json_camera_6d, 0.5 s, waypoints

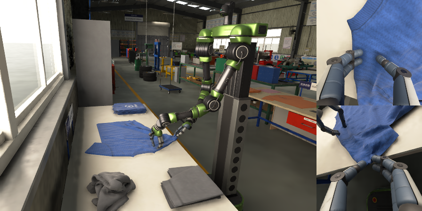R 157 243 1735, -71 69 -17, -22 0 97, 13, tips 0 -16 145, 12 14 146, -12 14 146. L -14 298 1560, -3 96 28, -73 -21 65, 30, tips 0 24 146, 12 -23 147, -12 -23 146. Base. Camera 746, 3 -96 -28
{"right": {"position": [0.157, 0.243, 1.735], "rotation": [-0.670, -0.727, -0.151, -0.224, 0.005, 0.975], "gripper": 0.013, "thumb": [0.000, -0.016, 0.145], "index": [0.012, 0.014, 0.146], "middle": [-0.012, 0.014, 0.146]}, "left": {"position": [-0.014, 0.298, 1.560], "rotation": [-0.682, 0.182, -0.708, -0.730, -0.214, 0.649], "gripper": 0.030, "thumb": [0.000, 0.024, 0.146], "index": [0.012, -0.023, 0.147], "middle": [-0.012, -0.023, 0.146]}, "base": [0.000, 0.000, 0.000]}

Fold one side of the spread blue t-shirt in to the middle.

{"right": {"position": [0.167, 0.240, 1.738], "rotation": [-0.696, -0.701, -0.157, -0.213, -0.007, 0.977], "gripper": 0.031, "thumb": [0.000, -0.025, 0.145], "index": [0.012, 0.024, 0.146], "middle": [-0.012, 0.024, 0.147]}, "left": {"position": [-0.014, 0.295, 1.559], "rotation": [-0.669, 0.186, -0.719, -0.742, -0.210, 0.636], "gripper": 0.030, "thumb": [0.000, 0.025, 0.145], "index": [0.012, -0.023, 0.148], "middle": [-0.012, -0.024, 0.147]}, "base": [0.000, 0.000, 0.000]}
